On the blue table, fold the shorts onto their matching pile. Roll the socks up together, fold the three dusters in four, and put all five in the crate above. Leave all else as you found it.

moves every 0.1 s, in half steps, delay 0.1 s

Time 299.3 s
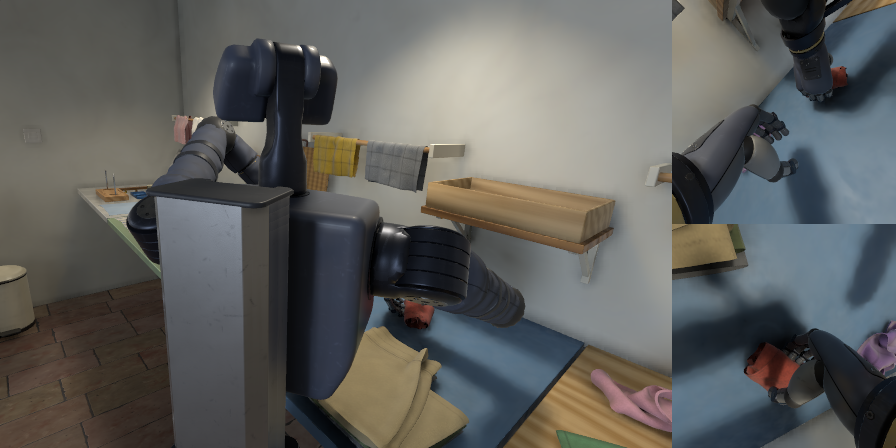C515 R566623492577564504438572530052t515513624i521581626m504580625r487581622l473583609e595584427 L515609509517598506409518463040t515481624i521426626m504426625r488425622l472423609e431509481

R504496498
R504496498
R504496498
hold
R502498499
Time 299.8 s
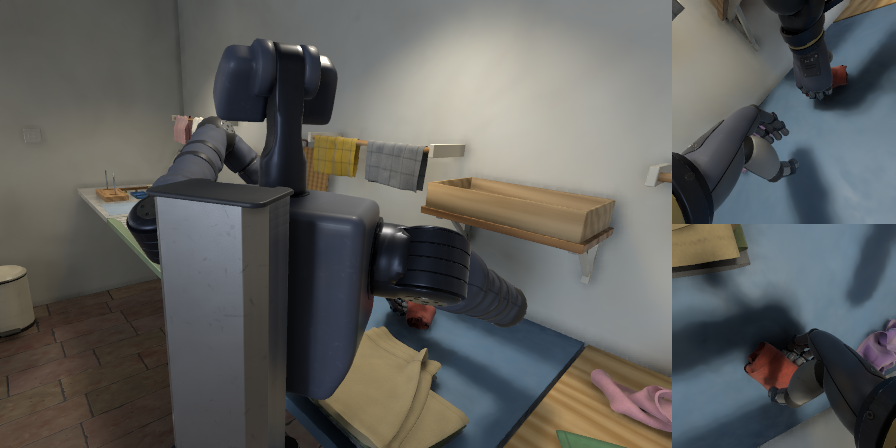C515 R567622491577564504438572530052t515513624i521581626m504580625r487581622l473583609e596583427 L515609509517598506409518463040t515481624i521426626m504426625r488425622l472423609e431509481

hold
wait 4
R494498500502500504500
R487494501503500507500
R484490503505502511500
R482488503508504514500
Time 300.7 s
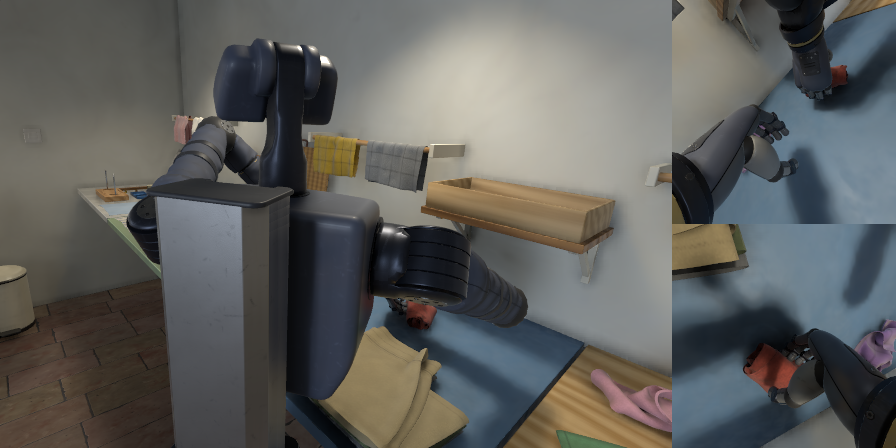C515 R565621492574567505435569531052t515513624i521581626m504580625r487581622l473583609e596584426 L515609509517598506409518463040t515481624i521426626m504426625r488425622l472423609e431509481

R486486502512506519500
R493482499514510522500
R498482496515512524500
R504482494515512524500
R509482490515512526500
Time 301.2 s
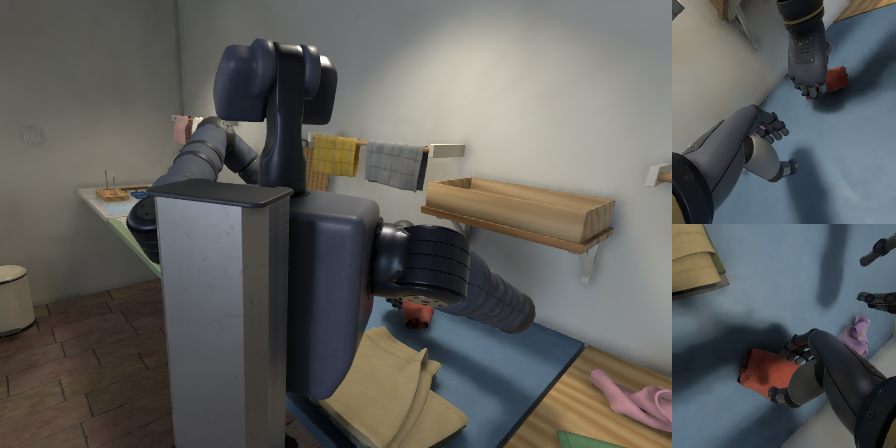C515 R562617492560580508426551544052t515513624i521581626m504580625r487581622l473583609e600585420 L515609509517598506409518463040t515481624i521426626m504426625r488425622l472423609e431509481

R509482485515512526500
R510484483515516524500
R512484482511518521500
R510486483509522520500
R507488482509524520500
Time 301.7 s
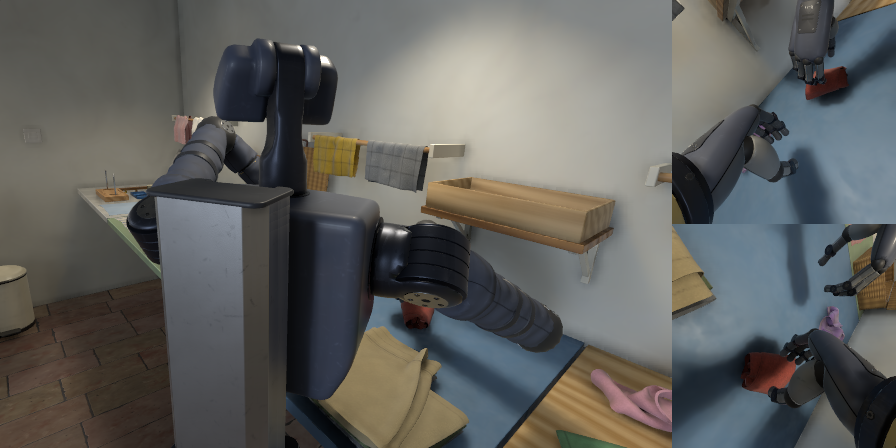C515 R564613488542590512425527561052t515513624i521581626m504580625r487581622l473583609e606587407 L515609509517598506409518463040t515481624i521426626m504426625r488425622l472423609e431509481

R504490479508524518500
R503490477508526518500
R503490475508526518500
R503490475506524519500
R503490475506524519500
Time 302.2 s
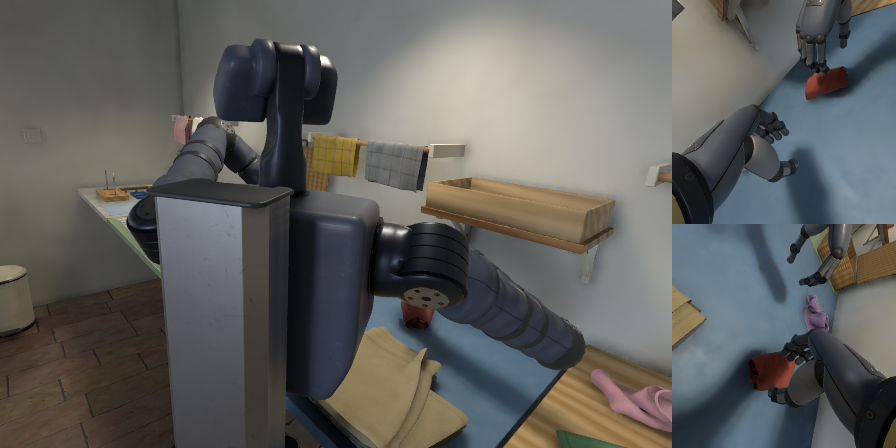C515 R565610481527596510439509579052t515513624i521581626m504580625r487581622l473583609e610588396 L515609509517598506409518463040t515481624i521426626m504426625r488425622l472423609e431509481

R502492473508524518500
R501492476507522517500
R500494478504520516500
R499496483503516512500
R500496485504512509500
